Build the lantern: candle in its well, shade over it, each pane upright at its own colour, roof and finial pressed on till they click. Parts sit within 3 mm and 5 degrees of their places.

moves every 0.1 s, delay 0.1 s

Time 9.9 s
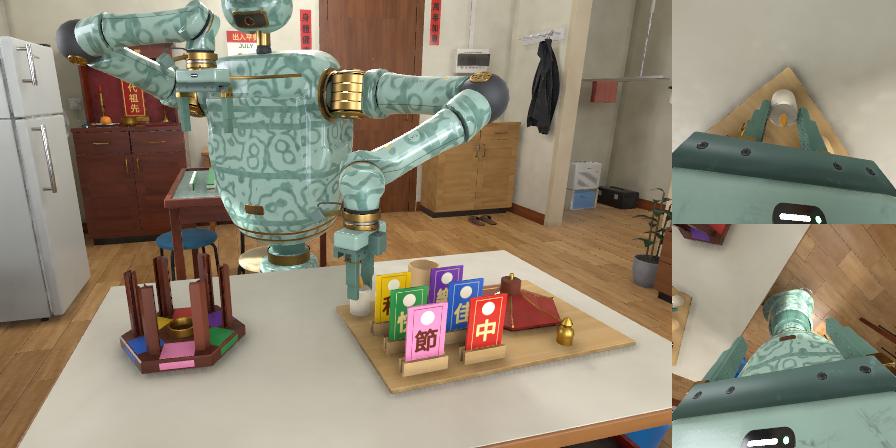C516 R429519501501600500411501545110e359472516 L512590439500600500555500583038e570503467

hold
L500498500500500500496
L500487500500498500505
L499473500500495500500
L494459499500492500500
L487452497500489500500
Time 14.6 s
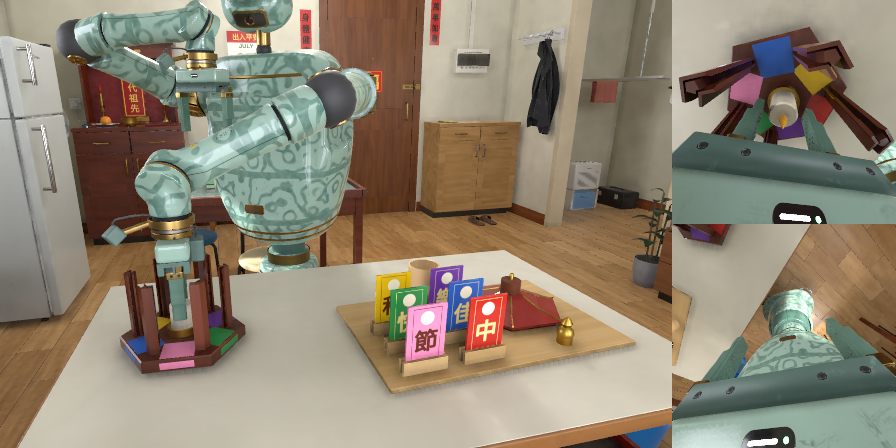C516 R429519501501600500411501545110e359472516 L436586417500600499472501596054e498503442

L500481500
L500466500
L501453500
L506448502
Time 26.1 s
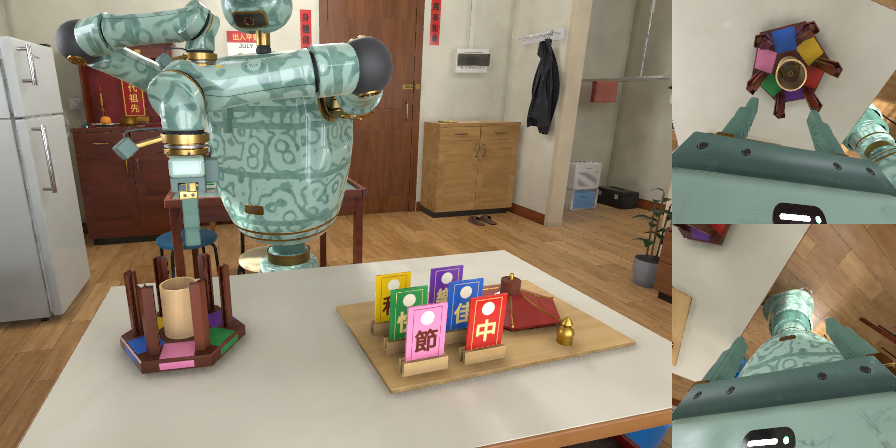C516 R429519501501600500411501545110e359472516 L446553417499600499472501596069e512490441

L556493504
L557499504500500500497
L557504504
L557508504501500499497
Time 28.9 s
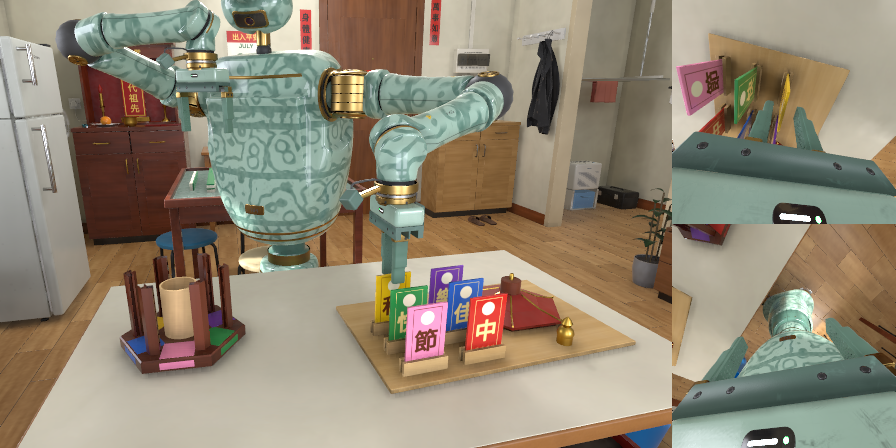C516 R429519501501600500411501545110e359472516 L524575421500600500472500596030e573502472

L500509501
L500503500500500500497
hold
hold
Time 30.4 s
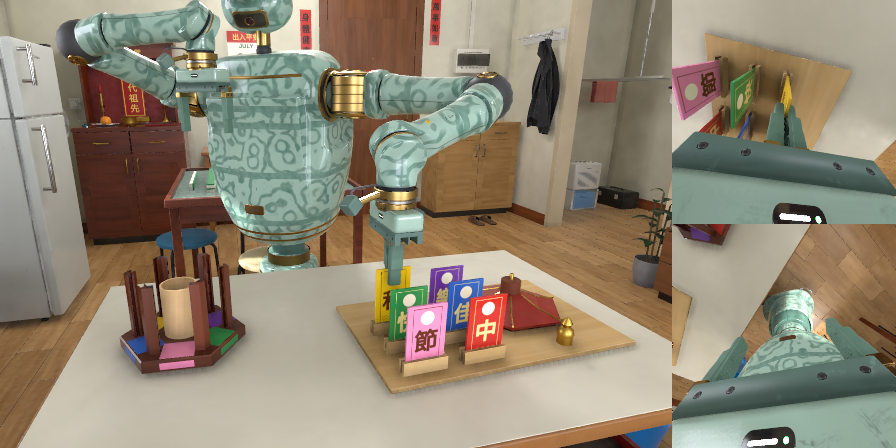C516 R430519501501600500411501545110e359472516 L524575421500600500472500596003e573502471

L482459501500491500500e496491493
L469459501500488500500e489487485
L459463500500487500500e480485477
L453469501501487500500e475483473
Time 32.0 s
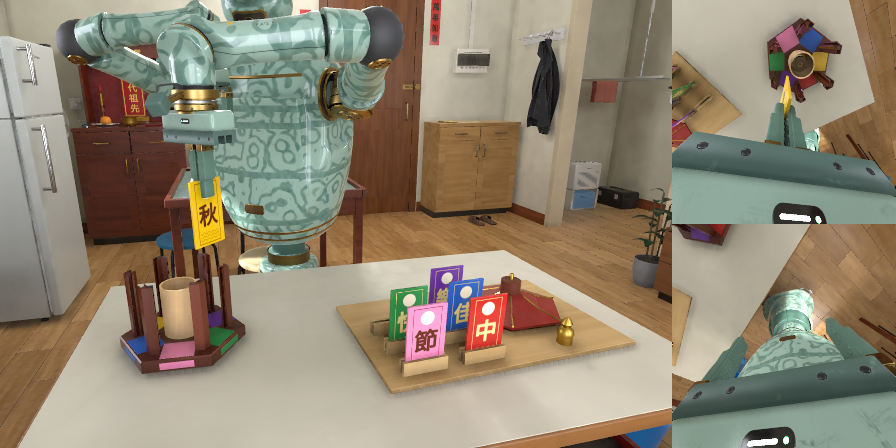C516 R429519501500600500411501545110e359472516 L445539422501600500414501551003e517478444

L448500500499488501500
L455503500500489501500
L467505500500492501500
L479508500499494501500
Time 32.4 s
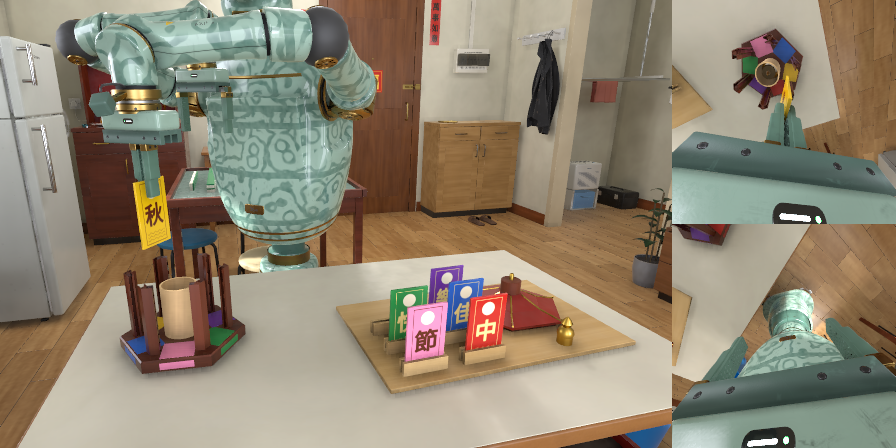C516 R429519501501600500411501545110e359472516 L425539422501600500407500536003e495478446

L490506499
L497503499500499500500
hold
hold
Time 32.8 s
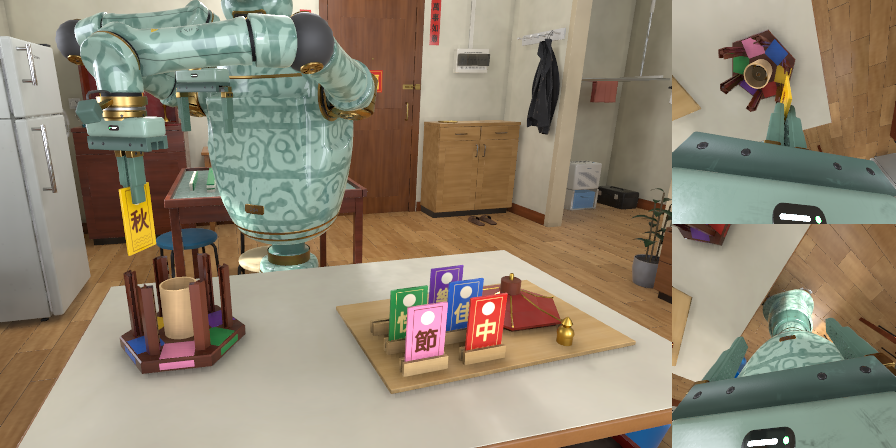C516 R429519501501600500411501545110e359472516 L420541422500600500405500532003e488480447

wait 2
L501505500499500500500
L501510500499500501500
L501513500
L501513501e501503499
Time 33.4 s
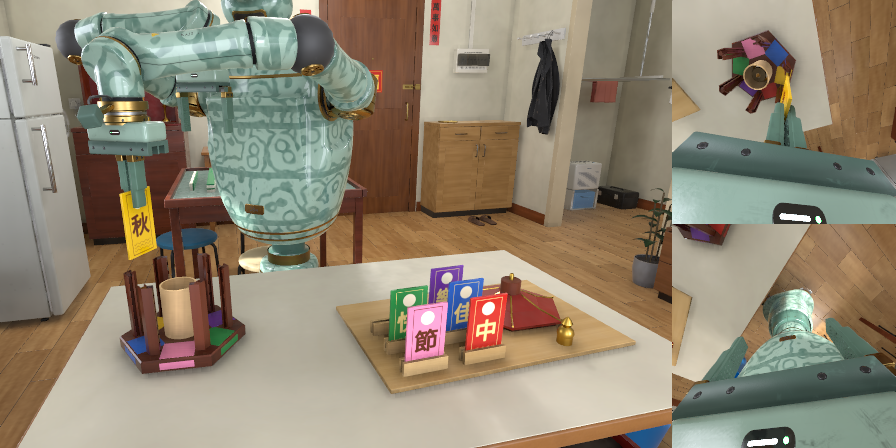C516 R429519501501600500411501545110e359472516 L421544422500600499405500532003e489481446

L501513501
L500513501
L500519500
L501526500
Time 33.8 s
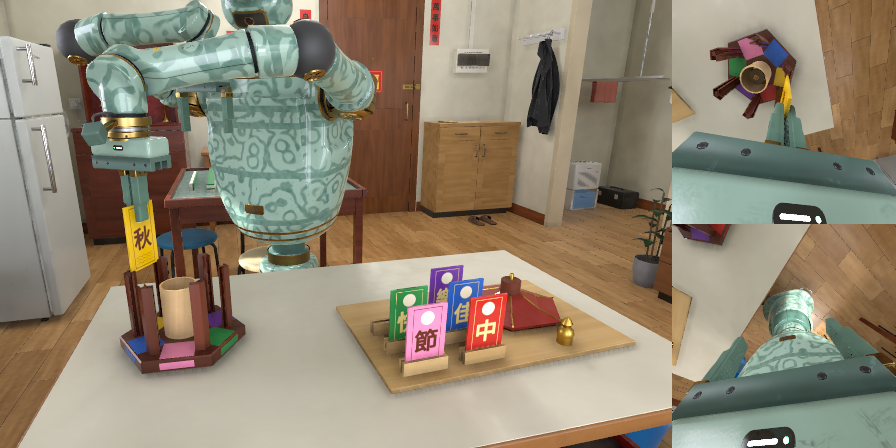C516 R429519502501600500411501545110e359472516 L421549422499600499405500532003e489483446

L501535500
L501542500
L501541500
L501534500
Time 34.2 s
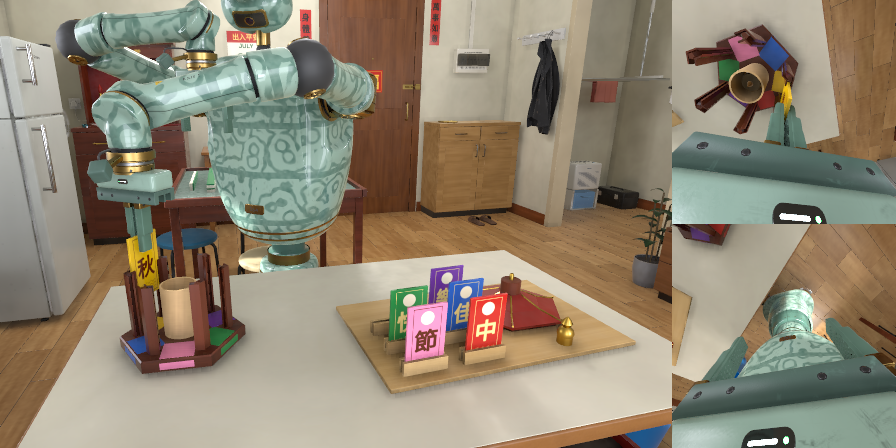C516 R429519501501600500411501545110e359472516 L421564422499600500405499533003e488492444

L501524500
L501515500499500500525
L501507500
hold
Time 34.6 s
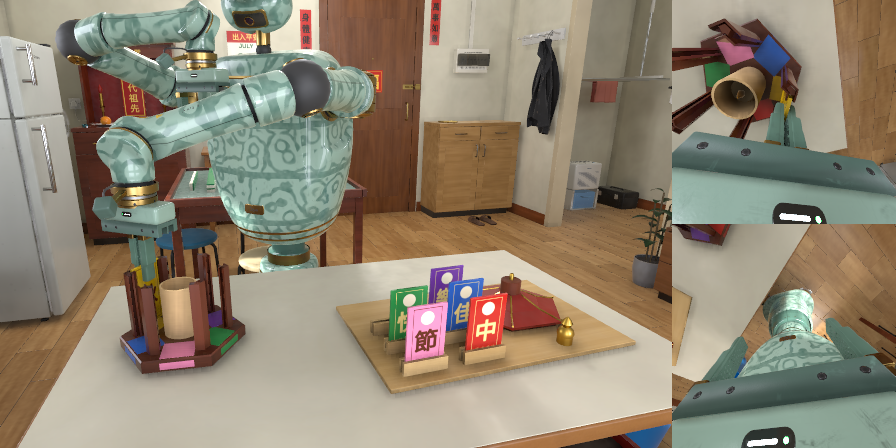C516 R429519501501600500411501545110e359472516 L421575422499600499405500533003e487498444

hold
hold
hold
L500487500
L500473500
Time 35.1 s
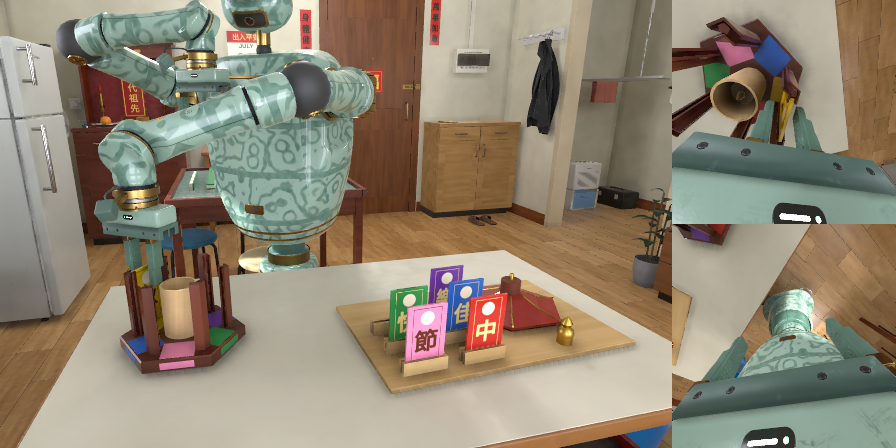C516 R429519501501600500411501545110e359472516 L421575422499600499405500533028e487499444

L501463501500503500500
L505463501500507499500
L521472498500509499500e521481497
L537484496501511500500e537486494
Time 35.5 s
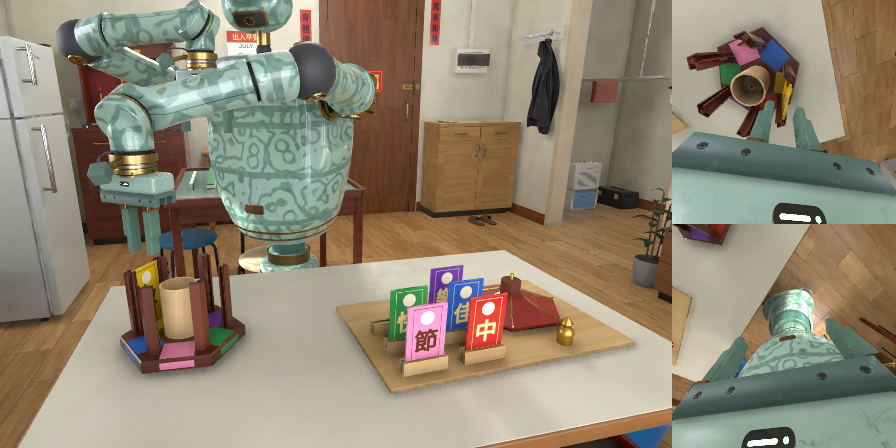C516 R429519502501600500411501545110e359472516 L422561422500600498408500539028e489491444

L550493494501512500500
L556498493500513500500
L557501493500513499500
L557503493501513499500
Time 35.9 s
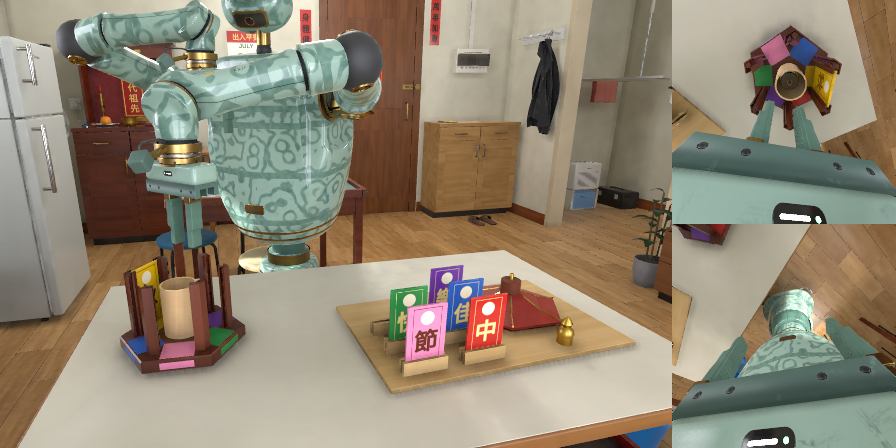C516 R429519501501600500411501545110e359472516 L443558419499600498416500554028e508488442

L557504493501513499500
L558505493500514500500
L557505493500514500500
L557505493500513499500
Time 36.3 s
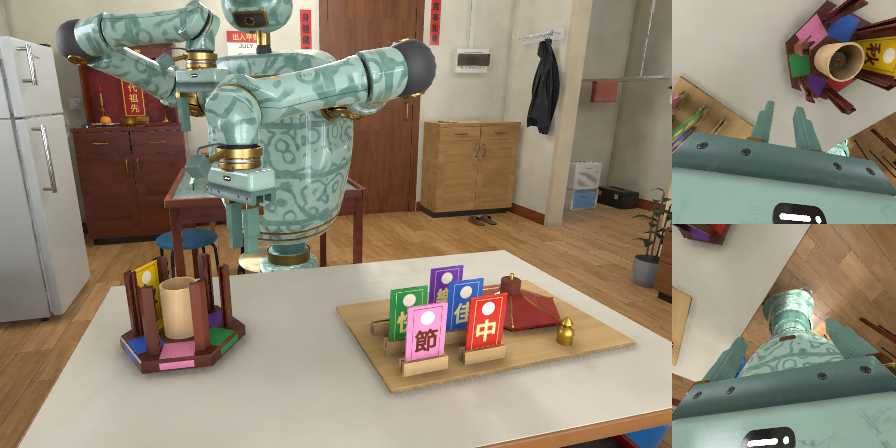C516 R429519501501600500411501545110e359472516 L467560415499600499428500570028e530491444

L557506493500513499500
L556506493500513499500
L556506493500513500500
L556506493500513500500
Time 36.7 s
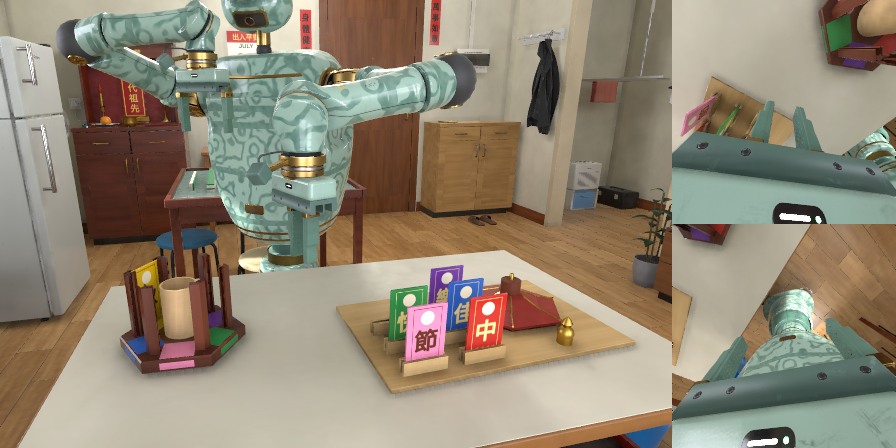C516 R429519501501600500411501545110e359472516 L491562412499600499443500582028e549495451

L556507493500513499500
L555507493500513499500
L553507493500513499500
L549506493500512499500
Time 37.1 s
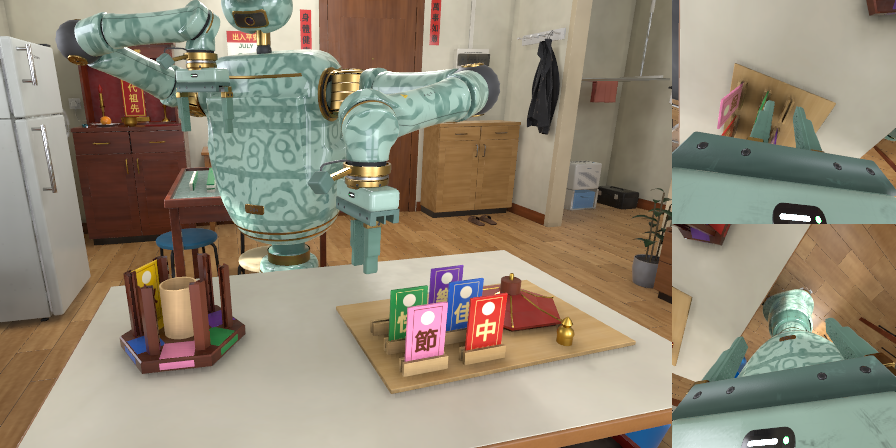C516 R429519501501600500411501545110e359472516 L515565409500600500460500592028e563499460

L537504495500509499500
L525503497500506500500
L512501499
hold
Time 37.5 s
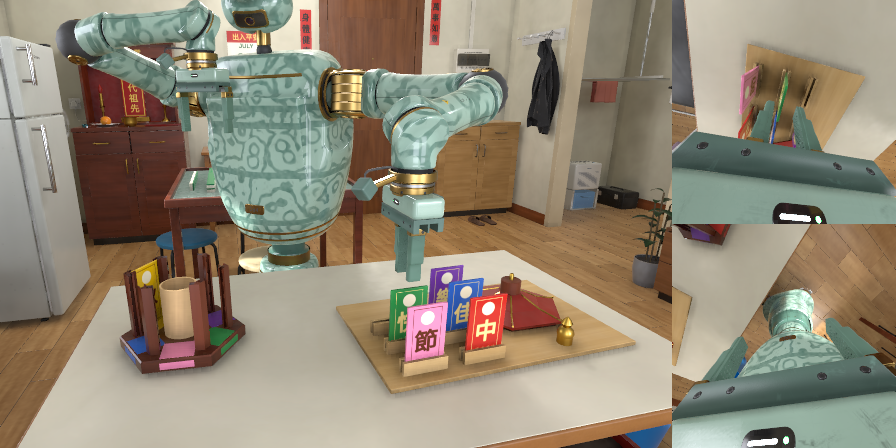C516 R430519501501600500411501545110e359472516 L529567407500600500471500596028e569501466

hold
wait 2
L500507500
L500515500500501500500
L500521500e498501498
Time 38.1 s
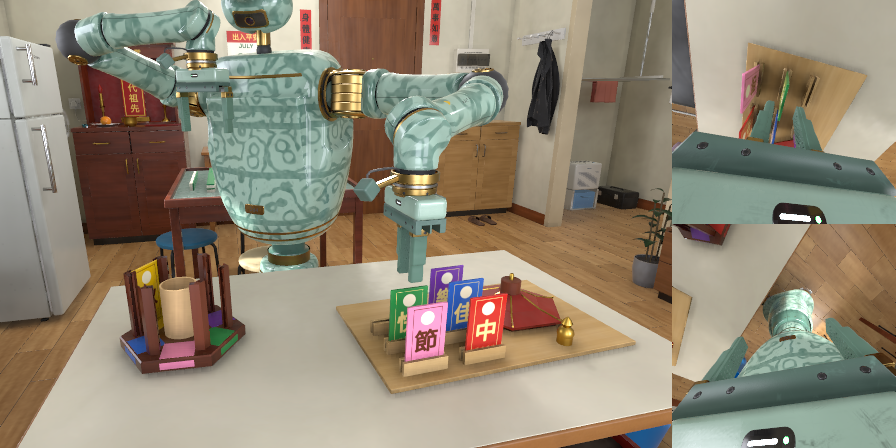C516 R430519501501600500411501545110e359472516 L529568407500600500471500596028e569501466

L500523500e497501497
L500519500
L500513501
L500506500
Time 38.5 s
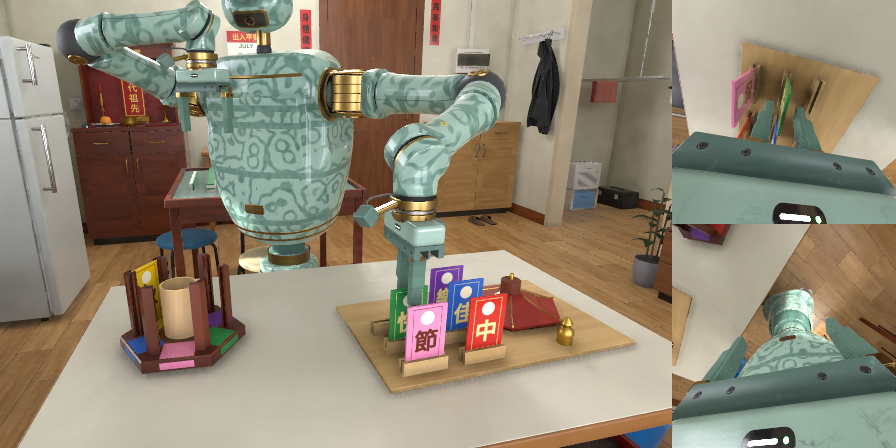C516 R430519501501600500411501545110e359472516 L529577407500600500472499596028e567502465

L500501500499500500500
hold
hold
L500499500500500500472
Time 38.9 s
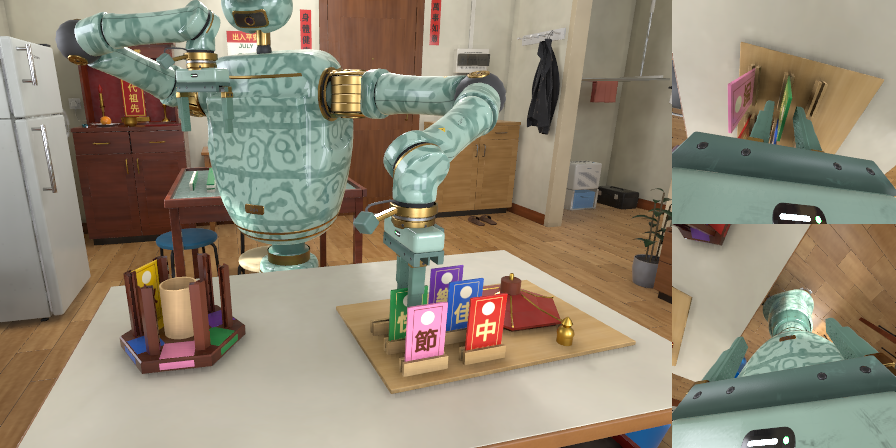C516 R430519501501600500411501545110e359472516 L529579407500600500472500596028e567502465

hold
hold
hold
L500498500
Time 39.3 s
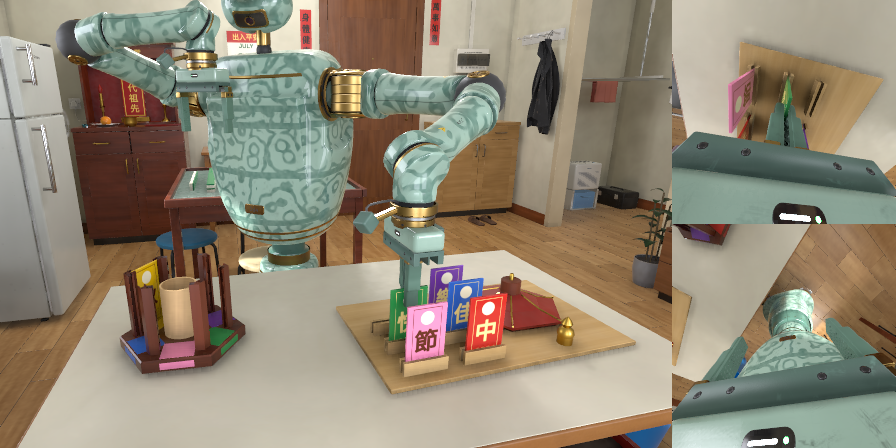C516 R429519502501600500411501545110e359472516 L529579407500600500472500596003e567502464

L500491500
L499481500
L496469500499496500500
L491462501500491499500
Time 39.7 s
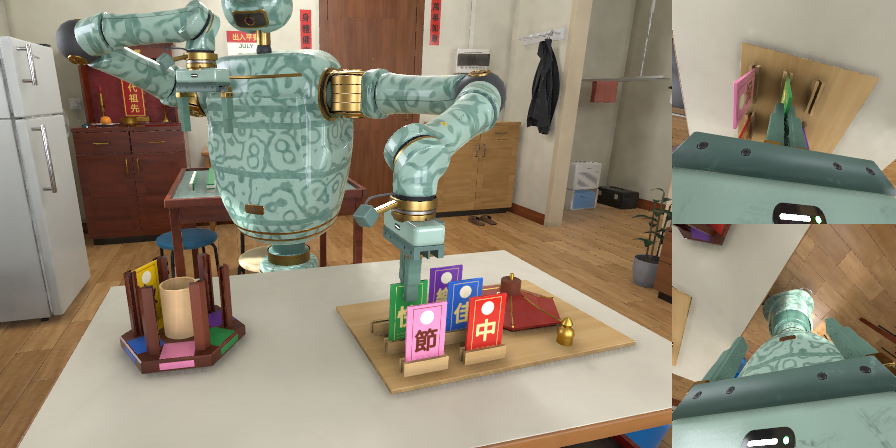C516 R430519501501600500411501545110e359472516 L529575407500600500472500596003e568502465

L479459502500487499500
L466461503501484500500
L457466504501483500500
L452472504501483500500e476483479
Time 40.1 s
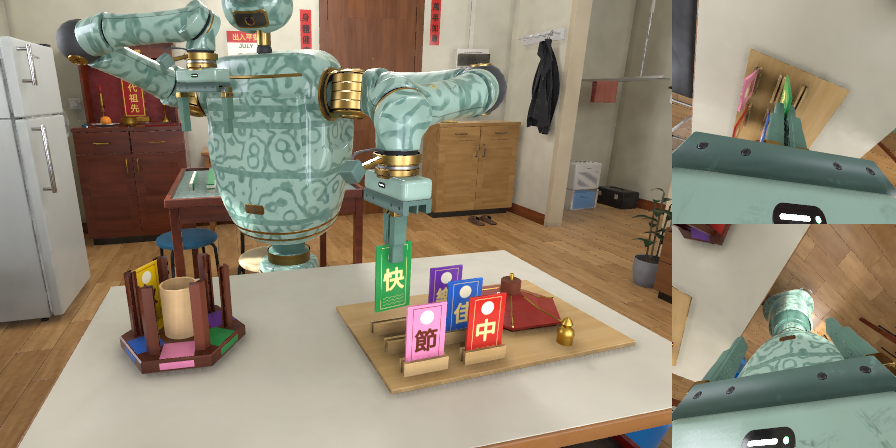C516 R430519501501600500411501545110e359472516 L520559407500600499455501589003e566498463

L449477504500483500500
L448480504500482500500
L447484504500482500500
L446486503500483501500
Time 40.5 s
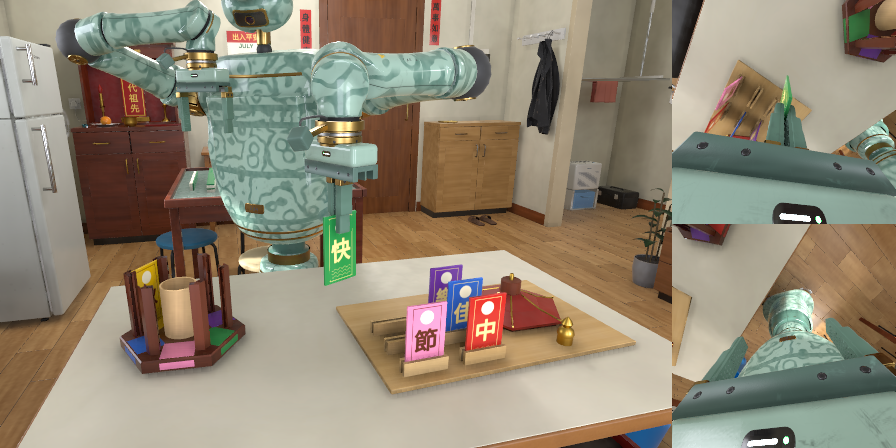C516 R430519501500600500411501545110e359472516 L499549409501600500434501575003e555491455

L446489504500483501500
L446490504500483500500
L446491504500483500500e455483486
L447493504500483501500
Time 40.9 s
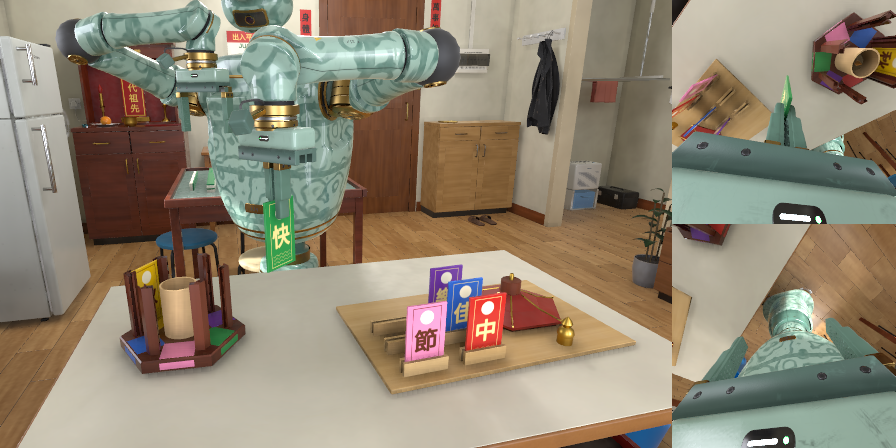C516 R430519501500600500411501545110e359472516 L476544410501600500418501557003e538485447

L453495503500485501500
L462497502500488500500
L473498502499492501500
L483499502499495501500
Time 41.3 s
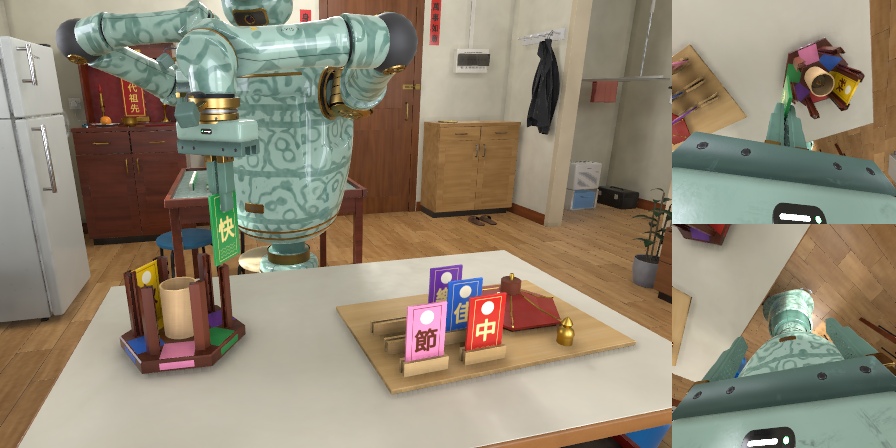C516 R429519501501600500411501545110e359472516 L456542412501600500407501537003e521480444

L492499501500497500500
hold
hold
hold
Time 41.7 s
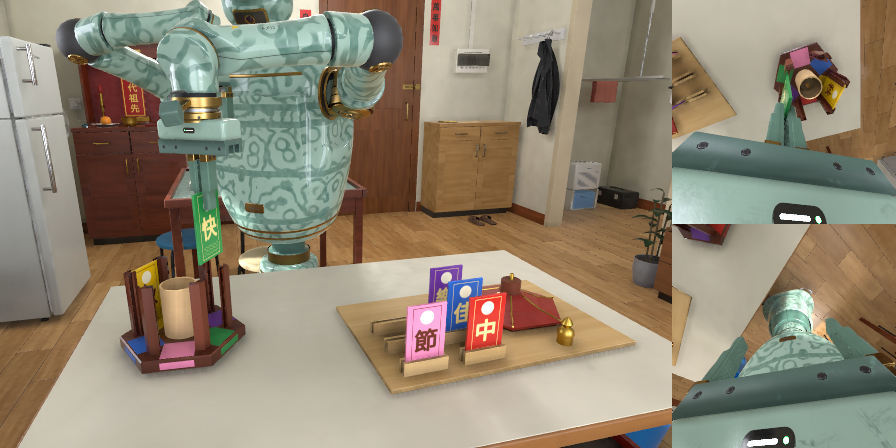C516 R429519501501600500411501545110e359472516 L451542412500600500405500532003e516480444

hold
hold
L500505501499500500500
L499510501
L500513500
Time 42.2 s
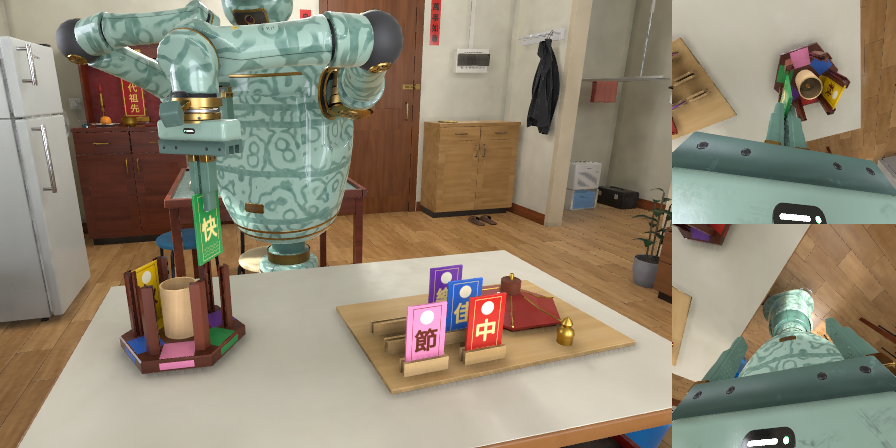C516 R429519501501600500411501545110e359472516 L452542412500600499405501533003e516480443

L500513500
L500513500
L500514501
L500518501
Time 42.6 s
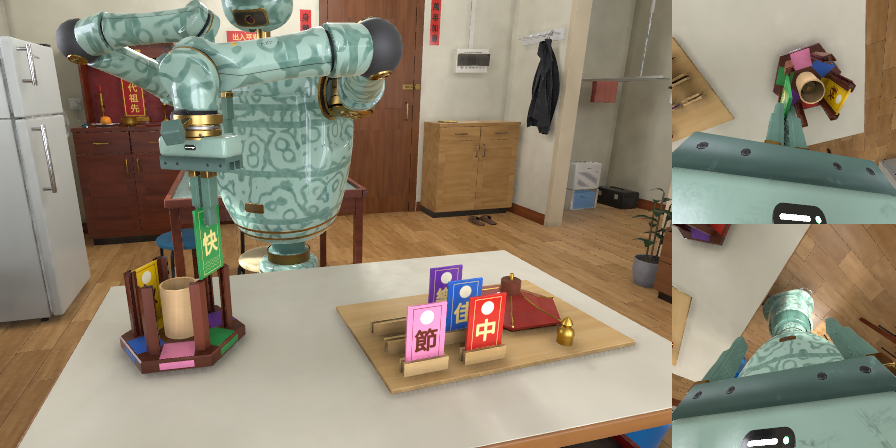C516 R429519501501600500411501545110e359472516 L451548412500600499405501532003e516483443

L500526501
L501535501
L501542501
L500540501
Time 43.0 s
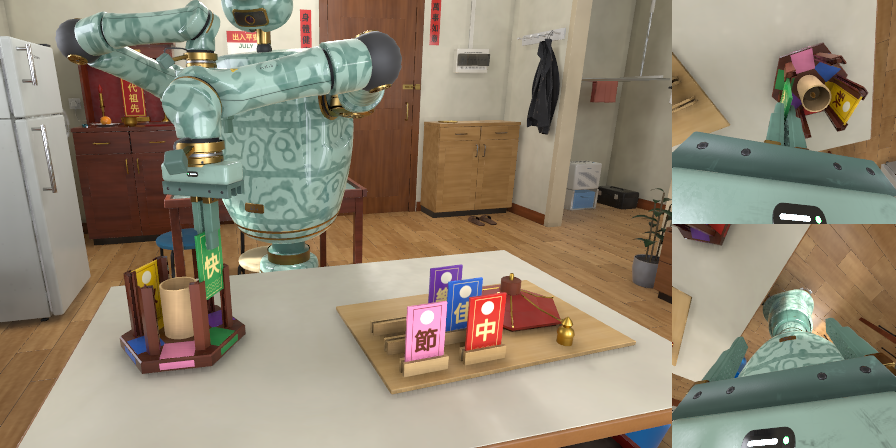C516 R429519501501600500411501545110e359472516 L451559412501600499405501532003e516489442

L500533501500501501500
L500523501
L500515501500500500525
L500507501
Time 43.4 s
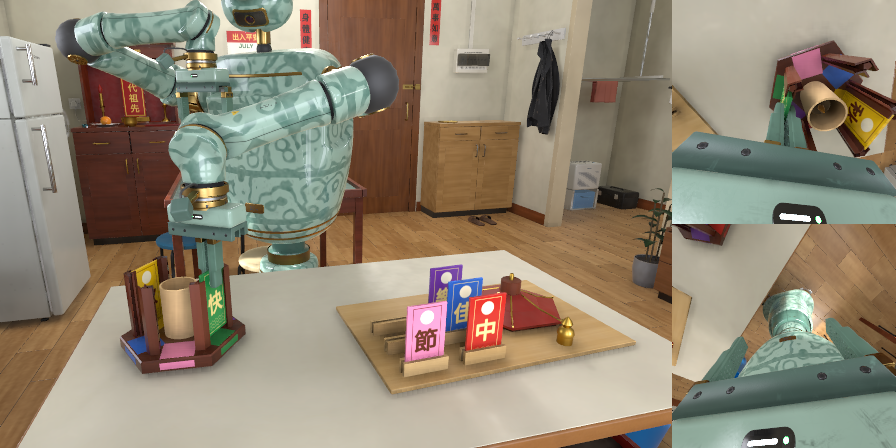C516 R429519501501600500411501545110e359472516 L451574412500600499406500533003e515497441

hold
hold
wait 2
L500487500e501489500
L500473500
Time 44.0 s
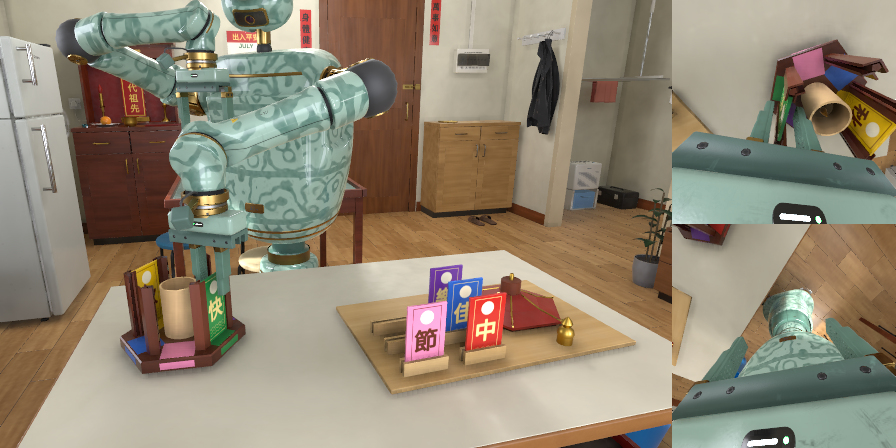C516 R429519501501600500411501545110e359472516 L451576412500600499406501533028e514498441

L501463501500504500500
L505462500500509500500
L520472496500512500500
L536484492500513500500
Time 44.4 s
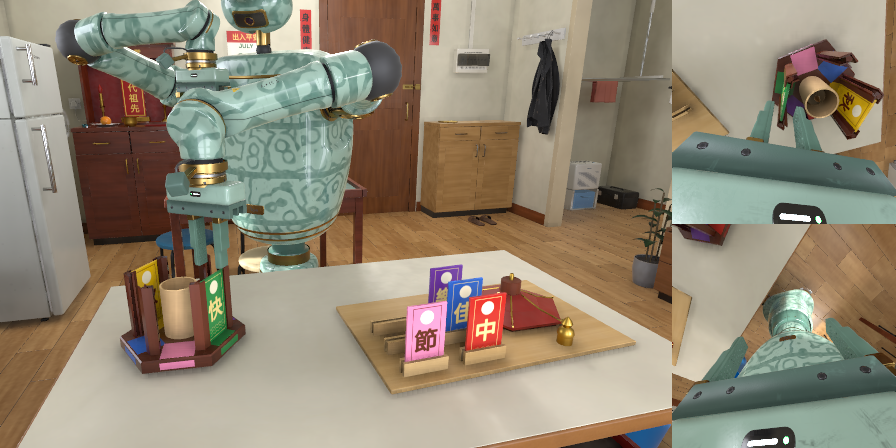C516 R429519501501600500411501545110e359472516 L452562412500600499408500539028e517491441

L548494489500515500500
L553499488500516500500
L555503488501516499500
L555505488501517499500
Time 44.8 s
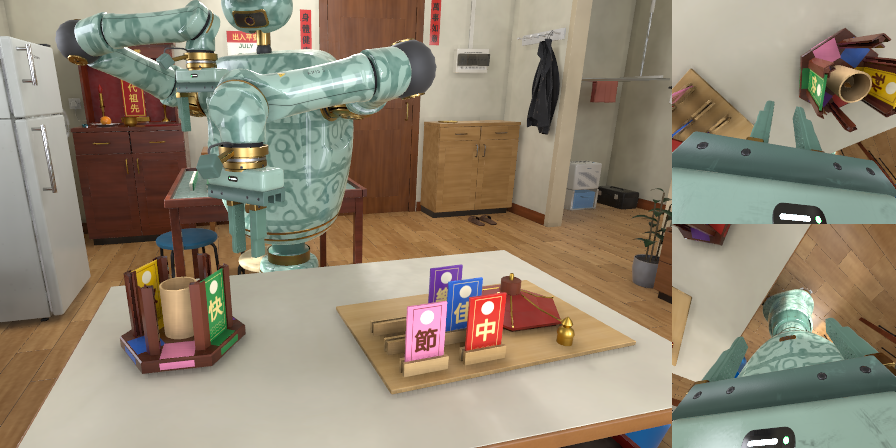C516 R430519501501600500411501545110e359472516 L470558407499600498418500557028e532491444

L555506487500517500500
L555506488500516500500
L555507488500516500500
L554507488499517499500e525504515
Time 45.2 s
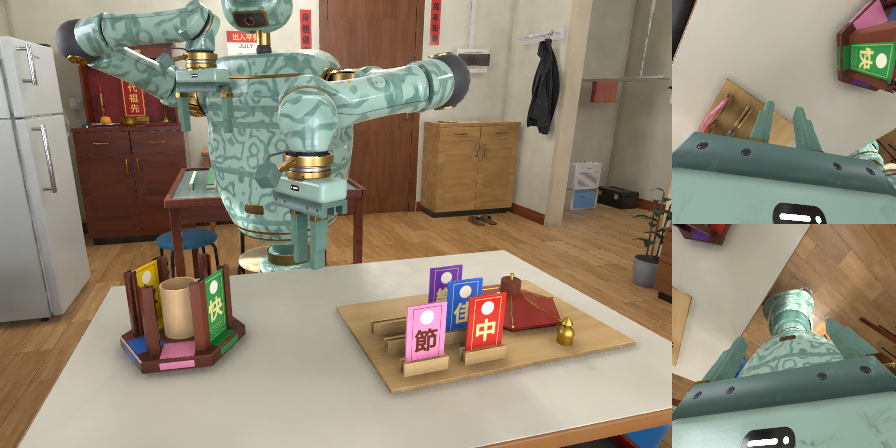C516 R429519501501600500411501545110e359472516 L494561402499600500434500575028e548496450

L554508487499517499500e521506513
L553508487500517500500e519506514
L552509488500516500500
L547507489499515499500
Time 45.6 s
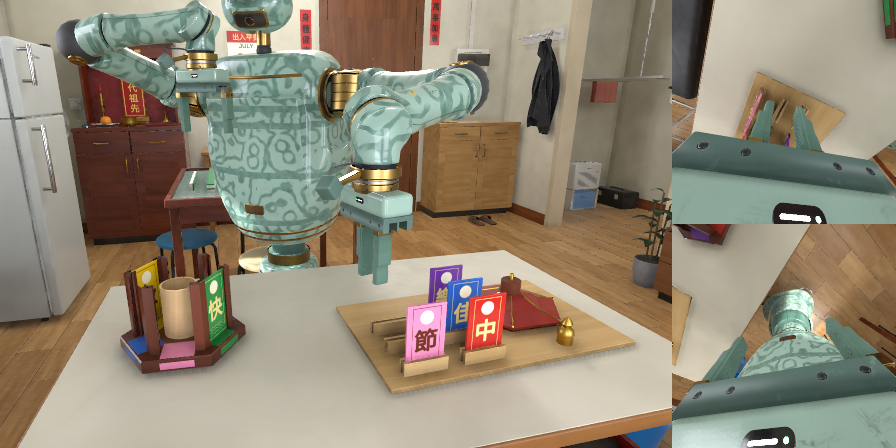C516 R429519502501600500411501545110e359472516 L517565397500600500455500589028e557499456

L536506492499511499500
L523504495500507500500
L511502497500504500500
L504500499
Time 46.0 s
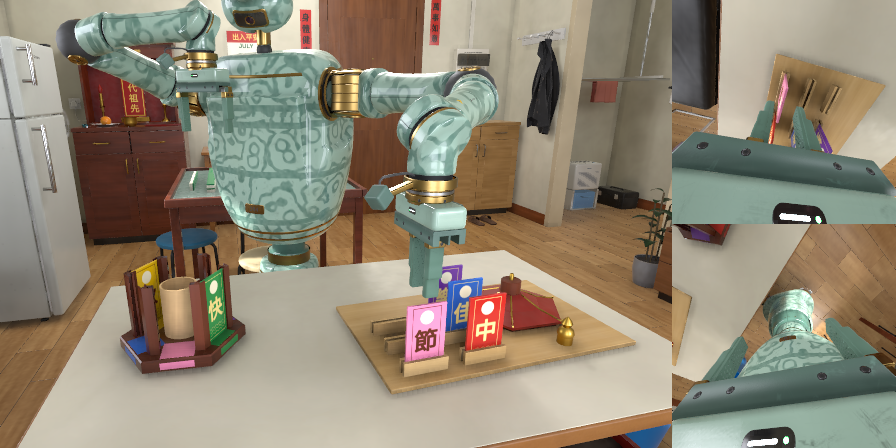C516 R430519501501600500411501545110e359472516 L532567393499600500470500595028e561501459

hold
hold
hold
hold
L499507502
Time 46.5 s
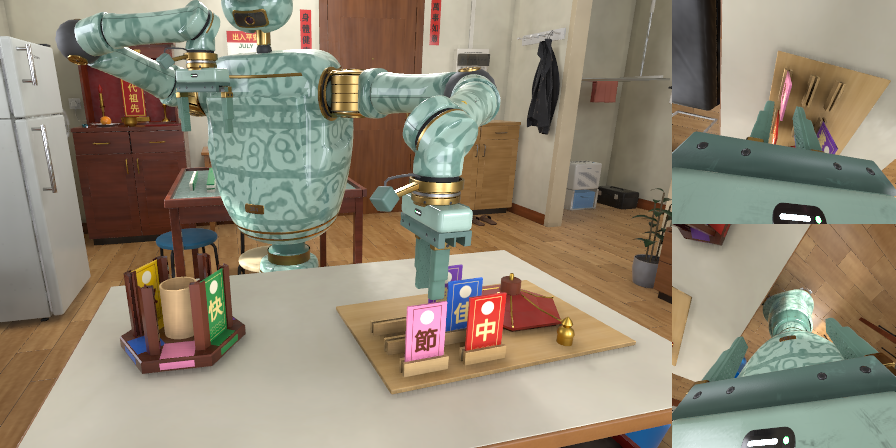C516 R429519501501600500411501545110e359472516 L533567392500600500472500596028e561501459

L499515502
L499521502
L500523501
L500519501
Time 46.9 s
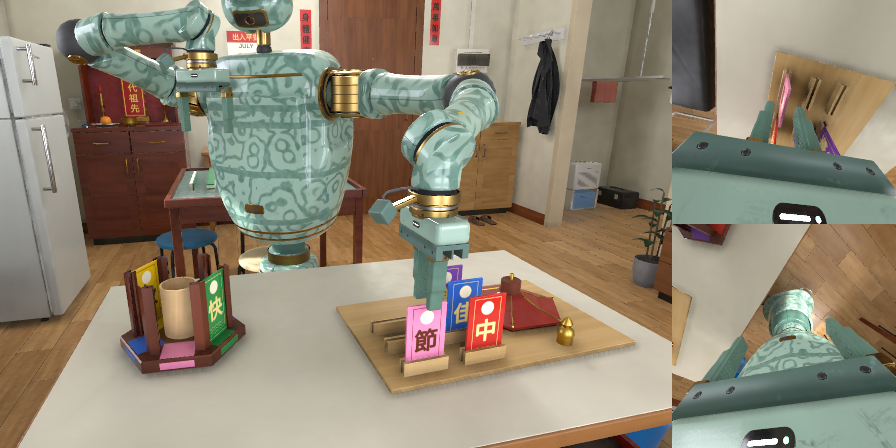C516 R430519501501600500411501545110e359472516 L533573393500600500472500596028e560502458

L500512500
L500506500
hold
hold
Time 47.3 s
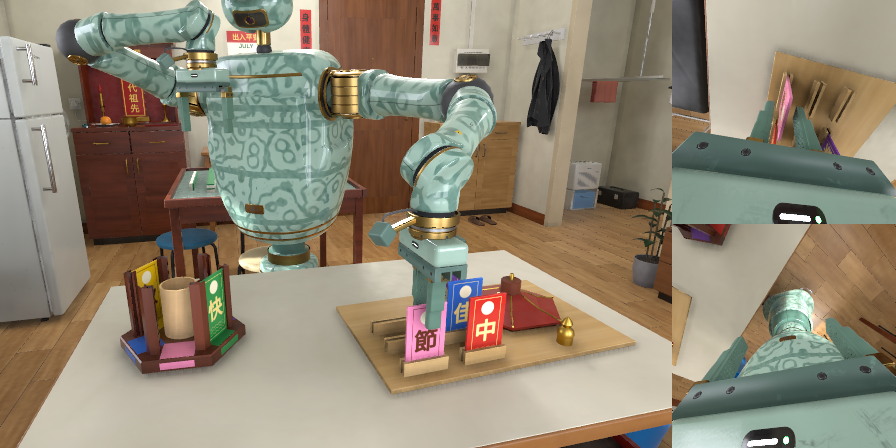C516 R430519501501600500411501545110e359472516 L533579393500600500472500596028e559504458

hold
L500499501500500500472
hold
hold
hold
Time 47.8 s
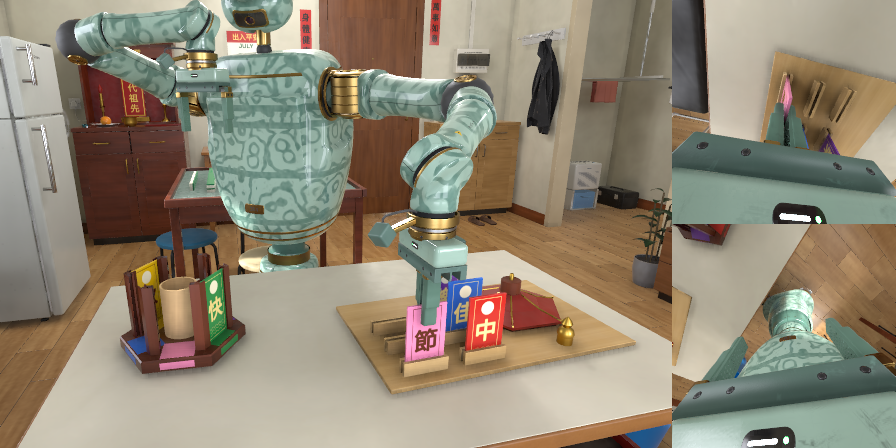C516 R429519501501600500411501545110e359472516 L533579393500600500472500596003e559504458

L500495500
L500486500
L498475501
L496466501
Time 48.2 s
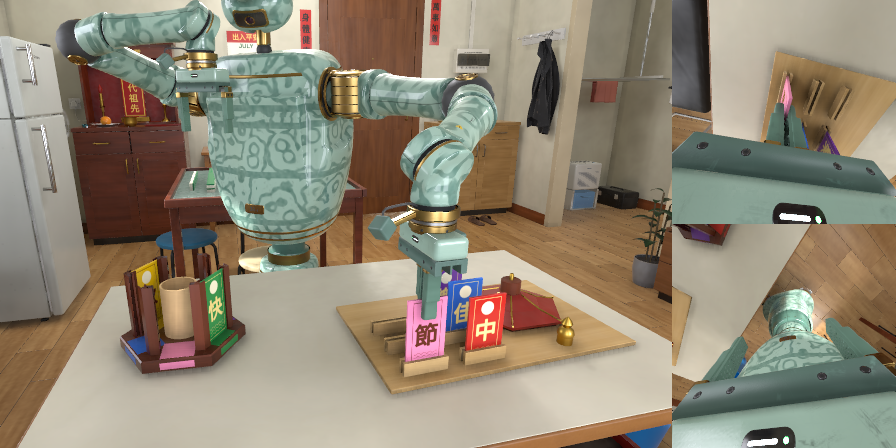C516 R430519501501600500411501545110e359472516 L533575393500600500472500596003e560504458

L488461502500501500500
L475460503e496485497
L464463503501502499500
L458467504
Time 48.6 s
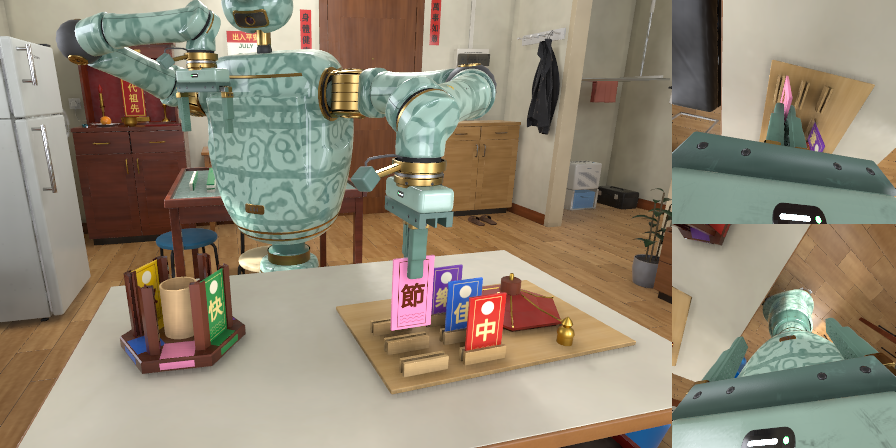C516 R430519501500600500411501545110e359472516 L526559394500600499473501596003e560499458

L454472505500501500500
L452476505500501501500
L450479505500502501500
L449482505
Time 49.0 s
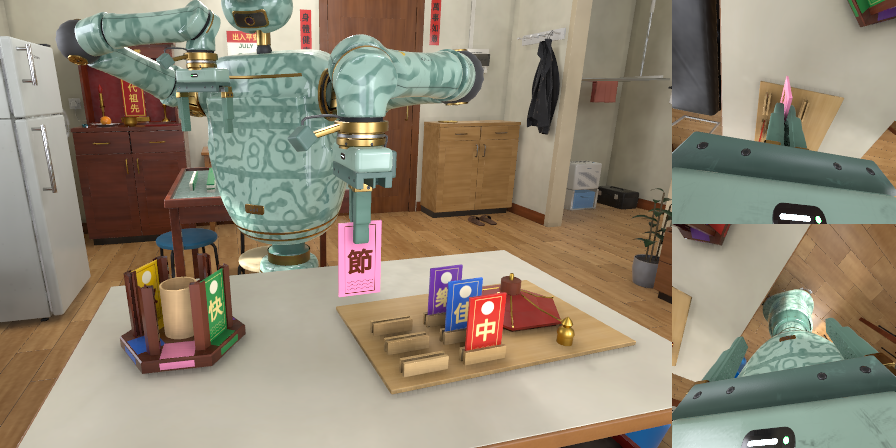C516 R430519501500600500411501545110e359472516 L506548395500600500475500597003e553494453

L448484505500501500500
L448486505500501500500e464486485
L448488505500502500500
L448489504
